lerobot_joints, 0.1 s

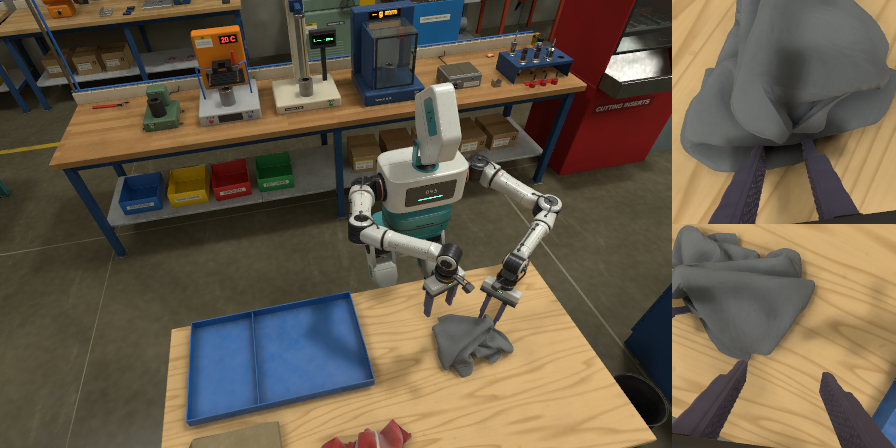R joints 107 21 -95 68 -75 97 -148, 550 -130 201, 0 0 -100, 26 -97 0, 80. L joints 84 33 -93 89 84 -62 3, 560 80 34, 23 -30 -93, -80 -60 0, 40. Torso joints 330. Base. Camera 1239 -601 1386, -70 14 -70, 24 97 -4
{"right_j1.pos": 107.2, "right_j2.pos": 21.1, "right_j3.pos": -95.5, "right_j4.pos": 68.3, "right_j5.pos": -75.4, "right_j6.pos": 96.8, "right_j7.pos": -147.8, "right_grip.pos": 62, "left_j1.pos": 84.4, "left_j2.pos": 33.4, "left_j3.pos": -92.9, "left_j4.pos": 89.0, "left_j5.pos": 84.3, "left_j6.pos": -61.7, "left_j7.pos": 3.3, "left_grip.pos": 31, "t1.pos": 329.9, "forward.pos": 0.0, "left.pos": 0.0, "turn_left.pos": 0.0}

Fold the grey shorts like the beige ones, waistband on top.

{"right_j1.pos": 107.2, "right_j2.pos": 21.1, "right_j3.pos": -95.5, "right_j4.pos": 68.3, "right_j5.pos": -75.4, "right_j6.pos": 96.8, "right_j7.pos": -147.8, "right_grip.pos": 62, "left_j1.pos": 83.9, "left_j2.pos": 33.1, "left_j3.pos": -93.1, "left_j4.pos": 88.6, "left_j5.pos": 83.9, "left_j6.pos": -61.3, "left_j7.pos": 3.3, "left_grip.pos": 31, "t1.pos": 329.9, "forward.pos": 0.0, "left.pos": 0.0, "turn_left.pos": 0.0}
